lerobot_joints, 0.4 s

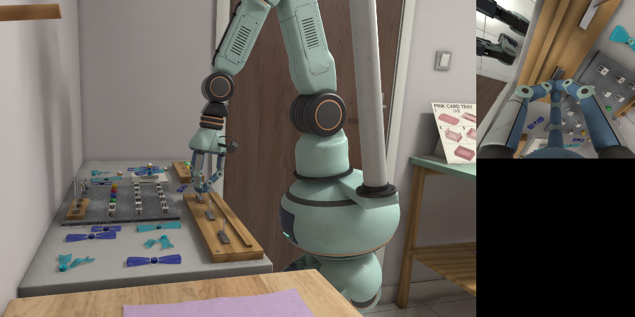R joints -11 1 145 6 15 1, 278 75 54, 14 9 -99, 99 7 14, 0, tips 0 -7 146, 6 4 147, -8 5 146. Torso joints 177. Base. Camera 333 1022 314, -15 -97 -19, -99 14 4
{"j1.pos": -11.1, "j2.pos": 0.6, "j3.pos": 144.7, "j4.pos": 5.9, "j5.pos": 15.4, "j6.pos": 0.9, "grip.pos": 0, "thumb_x.pos": 0.0, "thumb_y.pos": -6.7, "thumb_z.pos": 146.4, "index_x.pos": 5.9, "index_y.pos": 3.5, "index_z.pos": 146.7, "middle_x.pos": -8.2, "middle_y.pos": 5.0, "middle_z.pos": 146.3, "t1.pos": 176.5, "forward.pos": 0.0, "left.pos": 0.0, "turn_left.pos": 0.0}

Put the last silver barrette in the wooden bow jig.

{"j1.pos": -10.6, "j2.pos": 0.9, "j3.pos": 144.9, "j4.pos": 6.5, "j5.pos": 14.8, "j6.pos": -0.1, "grip.pos": 0, "thumb_x.pos": 0.0, "thumb_y.pos": -4.4, "thumb_z.pos": 145.4, "index_x.pos": 1.9, "index_y.pos": 2.2, "index_z.pos": 144.5, "middle_x.pos": -3.6, "middle_y.pos": 3.0, "middle_z.pos": 144.2, "t1.pos": 176.5, "forward.pos": -0.2, "left.pos": 0.0, "turn_left.pos": 0.0}
